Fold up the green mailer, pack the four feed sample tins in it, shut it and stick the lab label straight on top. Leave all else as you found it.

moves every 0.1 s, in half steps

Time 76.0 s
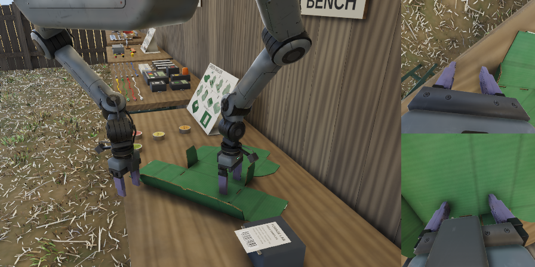C524 R516654477500600500552500585094e543526439 L431647463502600504552496585056e376531496

hold
hold
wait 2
L498502496
hold
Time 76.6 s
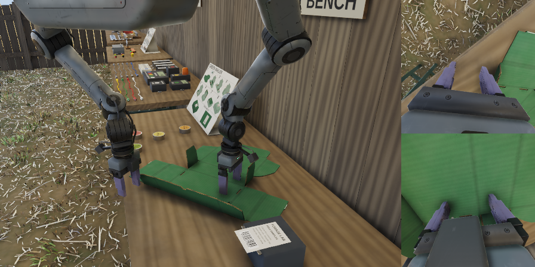C524 R516654477500600500552500585094e543526439 L431647463502600504552496585056e376531496

hold
L497500498
hold
L497500500
L498498506
L502494517502502501500
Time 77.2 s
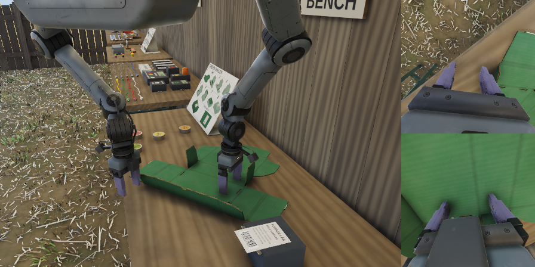C524 R516654477500600500552500585094e543526439 L431647464502600504552496585056e376530496

L517490538504502498500
L533486553508500496500
L544484551513500492500
L557484538517500488500e524498511
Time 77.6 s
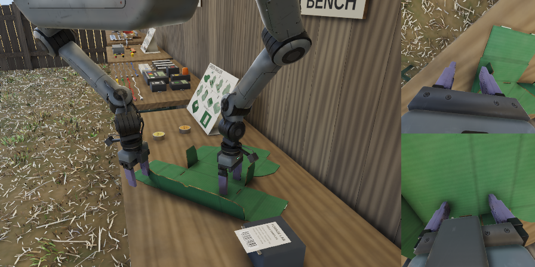C524 R516654477500600500552500585094e543526439 L439644475507599512552487584056e378529499

L565484514520500487500
L570486493522500487500
L568494474524500485500
L561502463524502485460
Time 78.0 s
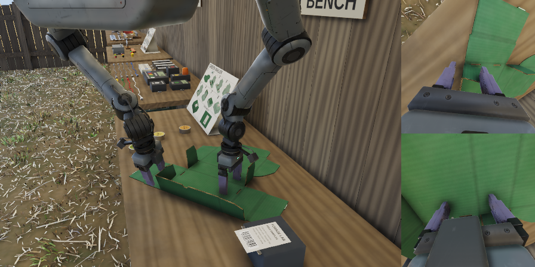C524 R516654477500600500552500585094e543526439 L454642472517595528550467580056e387532498

L551504459518502489460
L545504461512500491460
L524504475
L504502491501500498460
